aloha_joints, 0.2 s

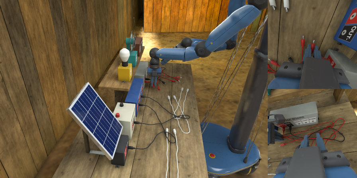R joints -15 -10 110 -13 -57 18, 517 -138 127, 70 0 -72, 0 -100 0, 28. L joints -21 31 50 -7 -85 119, 568 58 37, -2 14 -99, 99 13 0, 12. Torso joints 752. Base. Camera 482 1347 769, 15 -84 -51, -99 -17 -1
[-0.366, 0.538, 0.880, -0.124, -1.483, 2.085, 0.13, -0.269, -0.179, 1.912, -0.223, -0.990, 0.313, 0.30, 0.752, 0.000, 0.000, 0.000]

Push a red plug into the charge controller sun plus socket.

[-0.356, 0.466, 1.118, -0.134, -1.624, 1.873, 0.00, -0.270, -0.179, 1.912, -0.224, -0.991, 0.313, 0.30, 0.752, 0.000, 0.000, 0.000]
